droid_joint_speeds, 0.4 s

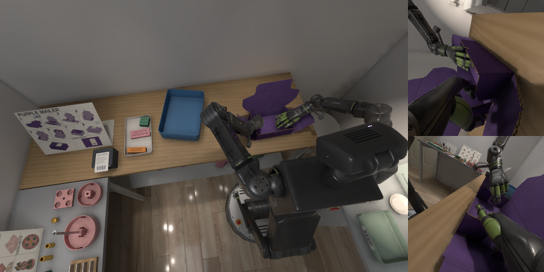R joints 75 42 -113 71 -31 55 89, 437 -173 6, -22 16 -96, 0 99 16, 0, tips 55 104 74, 22 116 120, 4 122 122, -14 118 118, -37 118 91. L joints 98 23 -145 108 -23 -31 75, 480 52 48, 64 2 -76, -2 100 0, 42, tips 15 -18 124, 24 -76 126, 6 -75 125, -10 -41 66, -21 -39 59. Torso joints 458. Base. Camera -62 403 1130, 41 -3 -91, -14 -99 -3

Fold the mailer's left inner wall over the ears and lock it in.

[0.00, 0.00, 0.00, 0.00, 0.00, 0.00, 0.00, 1.00, 0.000, 0.000, 0.000, 0.000, 0.000, 0.000, 0.000, 0.000, 0.000, 0.000, 0.000, 0.000, 0.000, 0.000, 0.000, 0.38, 0.17, 0.06, 0.19, 0.33, 0.41, -0.03, 0.56, 0.000, 0.000, 0.000, 0.000, 0.000, 0.000, 0.000, 0.000, 0.000, 0.000, 0.000, 0.000, 0.000, 0.000, 0.000, 0.002, 0.000, 0.000, 0.000]
